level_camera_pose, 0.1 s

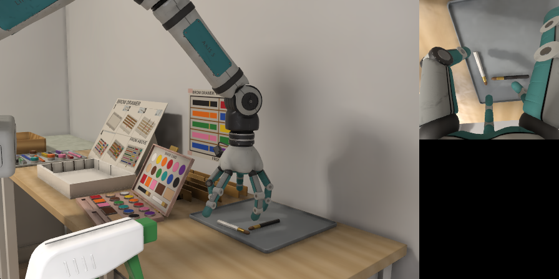R 76 292 874, 0 100 0, 92 0 -38, 105, tips 0 -65 147, 113 -36 129, 34 47 147, -35 48 147, -113 -37 129. Base. Camera 347, 0 15 99, 100 -2 0
R519573468500600500592500462105t500500500i500500500m500500500r500500500l500500500 B500500500

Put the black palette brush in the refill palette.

R521574468500600500587500451087t500508500m493490500r507491500
